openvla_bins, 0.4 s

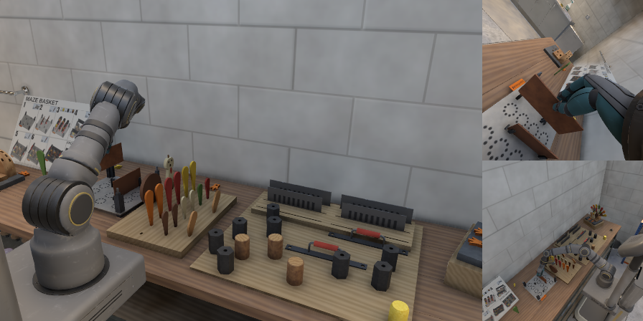R -453 -36 1322, -8 89 44, -91 -25 33, 0, tips 13 35 105, 18 46 105, 4 45 106. Base. Camera 657, 1 -93 -38

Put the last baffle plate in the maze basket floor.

125 128 130 128 128 127 0 128 128 128 128 128 128 128 128 128 128 167 127
